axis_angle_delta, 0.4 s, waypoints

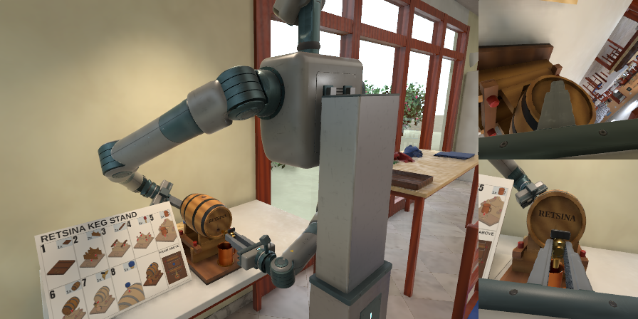R 282 134 142, 100 -1 4, -1 -100 1, 20. L 576 150 162, -34 -75 -57, 47 -66 58, 0. Base. Camera -463 671 636, 77 -60 -21, -62 -78 -3

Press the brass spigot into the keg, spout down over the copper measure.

right position: 0.9 0.7 0.3; rotation: 0.02 -0.99 0.16 2.4; gripper: 0.0
left position: 0.0 -0.1 0.0; rotation: 0.10 -1.00 0.00 0.3; gripper: 0.0
base: 0.0 0.0 0.0
